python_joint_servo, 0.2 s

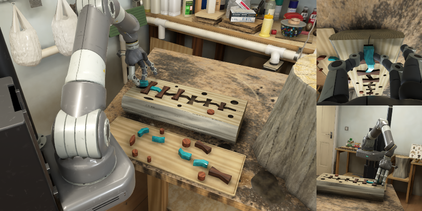R joints -60 52 -11 68 -22 73 5, 494 525 152, 12 -12 -99, 87 49 4, 23, tips 0 -26 175, 30 95 176, 0 20 178, -30 98 175. Torso joints 842. Base. Camera -34 -510 794, 43 70 -57, 85 -52 0
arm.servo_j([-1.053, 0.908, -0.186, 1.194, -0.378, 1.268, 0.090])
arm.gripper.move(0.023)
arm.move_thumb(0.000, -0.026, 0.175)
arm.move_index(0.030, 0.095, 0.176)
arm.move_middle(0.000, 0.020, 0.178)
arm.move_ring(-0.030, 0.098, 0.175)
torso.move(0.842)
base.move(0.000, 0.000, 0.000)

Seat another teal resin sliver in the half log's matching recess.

arm.servo_j([-1.055, 0.913, -0.185, 1.189, -0.378, 1.267, 0.093])
arm.gripper.move(0.008)
arm.move_thumb(0.000, -0.017, 0.173)
arm.move_middle(0.000, 0.006, 0.173)
